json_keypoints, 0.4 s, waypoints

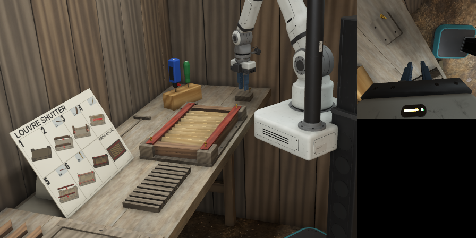R 490 -40 103, 0 0 -100, -99 -10 0, 22. Base. Camera -1087 1289 769, 79 -49 -36, -55 -83 -7
{"arm": {"points": [490.3, -40.3, 223.0, 511.0, -37.8, 103.0, 469.6, -42.1, 103.0]}, "base": [0.0, 0.0, 0.000]}

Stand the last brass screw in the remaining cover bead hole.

{"arm": {"points": [581.4, -159.0, 206.7, 602.6, -159.6, 86.8, 561.0, -157.5, 86.7]}, "base": [0.0, 0.0, -0.001]}
